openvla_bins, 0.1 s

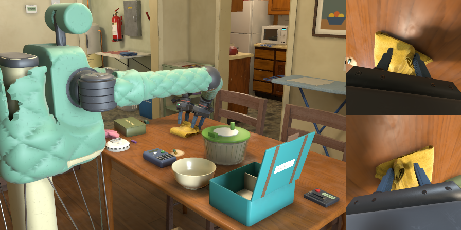R 138 70 2137, -33 93 14, -70 -15 -69, 50. L 61 48 2211, -13 99 -6, 66 13 74, 50. Base. Camera 720, -1 -96 -28

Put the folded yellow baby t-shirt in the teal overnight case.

130 119 125 128 128 128 116 128 119 127 128 128 128 117 128 128 128
